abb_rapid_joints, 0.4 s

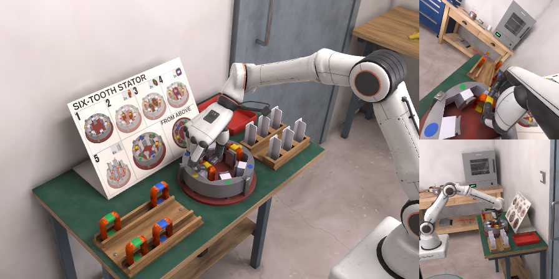R joints -4 33 87 26 82 -133, 629 211 62, -3 15 -99, -3 99 15, 5, tips 25 47 153, 25 83 156, 9 64 89, -14 61 80, -31 59 72. Torso joints 388. Base. Camera -103 924 961, 56 -56 -61, -68 -73 4
MoveAbsJ [-4.0,32.6,86.6,26.0,82.1,-133.0], vmax, fine, tool0;
g_MoveTo 5.1;
Set_thumb [24.9,47.1,153.1];
Set_index [25.5,82.9,156.3];
Set_middle [8.9,64.1,89.0];
Set_ring [-14.0,61.1,79.6];
Set_little [-30.9,59.2,72.3];
Set_torso [388.1];
Set_base [0.0,0.0,0.0];

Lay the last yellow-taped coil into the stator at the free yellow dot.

MoveAbsJ [-4.9,32.6,86.8,26.7,81.3,-132.5], vmax, fine, tool0;
g_MoveTo 0.0;
Set_thumb [26.8,60.9,147.7];
Set_index [28.1,69.6,149.3];
Set_middle [8.9,63.4,89.6];
Set_ring [-14.2,60.8,79.7];
Set_little [-30.2,59.0,72.9];
Set_base [0.0,0.1,0.0];
